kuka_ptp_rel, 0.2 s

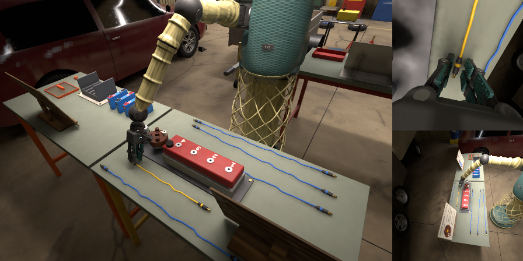R joints 107 6 -18 76 51 -18 48, 904 -467 41, 33 -8 -94, 92 -22 34, 25. Torso joints 817. Camera 1478 140 815, -71 -33 -63, -40 92 -4

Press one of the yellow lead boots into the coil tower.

PTP_REL {A1 -0.54, A2 0.03, A3 -0.05, A4 -0.66, A5 -0.02, A6 -0.16, A7 0.20}
GRIP(25.4)
